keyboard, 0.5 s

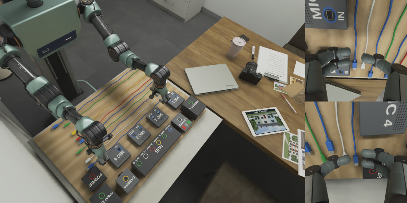R -183 943 274, -9 99 -10, 74 0 -67, 19, tips 0 -19 130, 12 17 130, -12 17 130. L 116 944 623, 8 99 10, -75 0 67, 19, tips 0 18 129, 12 -17 130, -12 -17 130. Base. Camera 1006, 7 84 53, 100 -8 0

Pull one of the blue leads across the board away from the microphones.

R> f2 L> f2
